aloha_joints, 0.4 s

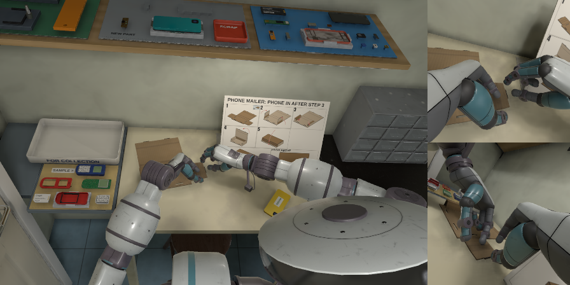R joints 83 36 -87 100 34 -10 31, 716 122 44, 28 50 -82, 41 71 57, 8, tips 21 38 153, 24 78 154, 9 54 93. L joints 31 31 -12 115 43 -67 59, 670 161 33, 5 -71 -70, -95 -26 20, 20, tips 21 -30 153, 23 -86 155, 9 -54 92. Torso joints 489. Base. Camera -101 236 1122, 65 -10 -75, -2 -99 11
[0.539, 0.548, -0.203, 2.014, 0.757, -1.176, 1.036, 0.17, 0.021, -0.030, 0.153, 0.023, -0.086, 0.155, 0.009, -0.054, 0.092, 1.446, 0.623, -1.516, 1.739, 0.602, -0.176, 0.547, 0.06, 0.021, 0.038, 0.153, 0.024, 0.078, 0.154, 0.009, 0.054, 0.093, 0.489, 0.000, 0.000, 0.000]

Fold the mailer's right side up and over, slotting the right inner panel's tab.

[0.522, 0.539, -0.209, 1.984, 0.750, -1.138, 1.013, 0.17, 0.021, -0.030, 0.153, 0.022, -0.086, 0.155, 0.009, -0.054, 0.092, 1.432, 0.609, -1.525, 1.710, 0.596, -0.151, 0.536, 0.07, 0.022, 0.038, 0.153, 0.023, 0.078, 0.155, 0.008, 0.054, 0.093, 0.489, 0.000, 0.000, 0.000]
